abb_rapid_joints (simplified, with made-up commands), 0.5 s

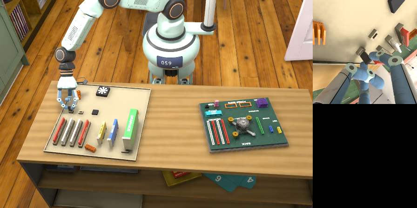R joints 55 55 83 68 39 -116, 484 -471 41, 62 5 -78, 78 9 62, 23, tips 0 28 100, 18 8 146, -10 3 143. Torso joints 320. Base. Camera 1474 85 1176, -67 -9 -74, -8 100 -4
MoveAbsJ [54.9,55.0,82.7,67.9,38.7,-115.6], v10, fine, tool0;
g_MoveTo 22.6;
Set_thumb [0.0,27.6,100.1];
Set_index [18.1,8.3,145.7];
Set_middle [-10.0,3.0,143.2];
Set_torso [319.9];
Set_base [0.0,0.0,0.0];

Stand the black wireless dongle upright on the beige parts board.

MoveAbsJ [54.9,55.2,82.7,68.2,38.6,-115.8], v10, fine, tool0;
g_MoveTo 22.8;
Set_thumb [0.0,27.6,99.1];
Set_index [23.1,11.3,145.6];
Set_middle [-16.0,6.0,142.2];
